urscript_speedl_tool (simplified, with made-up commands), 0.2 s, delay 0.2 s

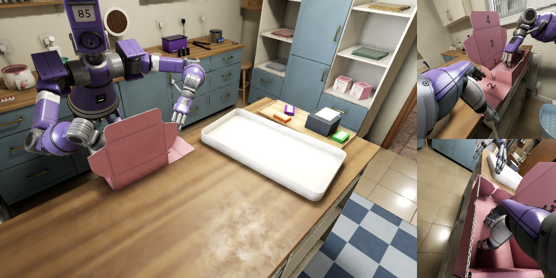R -320 667 718, 1 100 -1, 92 0 39, 43, tips 15 17 125, 22 75 126, 4 75 125, -13 75 122. L -146 608 919, -39 89 -24, -8 23 97, 96, tips 15 11 123, 21 -106 124, 4 -106 125, -12 -107 121. Base. Camera 685, 2 60 80, 100 -3 0

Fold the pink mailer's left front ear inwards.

right: speedl(in_tool([0.000, 0.000, 0.000, 0.00, 0.00, 0.00]), a=5)
right: rq_move(139)
right: set_thumb([-0.004, 0.005, -0.003])
right: set_index([0.000, 0.000, 0.000])
right: set_middle([0.000, 0.000, 0.000])
right: set_ring([0.000, 0.000, 0.000])
left: speedl(in_tool([-0.021, 0.106, 0.003, 0.12, 0.14, -0.71]), a=5)
left: rq_move(0)
left: set_thumb([0.000, 0.000, 0.000])
left: set_index([0.000, 0.000, 0.000])
left: set_middle([0.000, 0.000, 0.000])
left: set_ring([0.000, 0.000, 0.000])
set_base([0.000, 0.000, 0.00])
